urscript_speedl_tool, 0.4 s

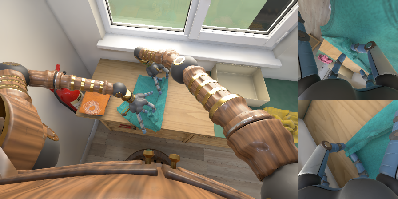R 113 833 630, 60 79 -10, -78 61 12, 32, tips 0 -26 179, 145 0 158, 0 25 179, -146 0 158. L 4 828 350, 58 81 -9, -80 59 13, 31, tips 0 26 179, 146 0 157, 0 -25 178, -141 0 162. Base. Camera 1710, 0 88 47, 100 0 0

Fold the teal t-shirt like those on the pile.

speedl(in_tool([-0.001, -0.008, 0.000, 0.00, 0.00, 0.00]), a=5) # right
rq_move(216) # right
set_thumb([0.000, 0.003, 0.000]) # right
set_index([0.000, 0.000, 0.000]) # right
set_middle([0.000, -0.003, 0.000]) # right
set_ring([-0.003, 0.000, -0.002]) # right
speedl(in_tool([0.001, -0.004, 0.001, 0.00, 0.00, 0.00]), a=5) # left
rq_move(215) # left
set_thumb([0.000, -0.003, -0.001]) # left
set_index([0.000, 0.000, 0.000]) # left
set_middle([0.000, 0.003, -0.001]) # left
set_ring([0.006, 0.000, 0.006]) # left
set_base([0.000, 0.000, 0.000])
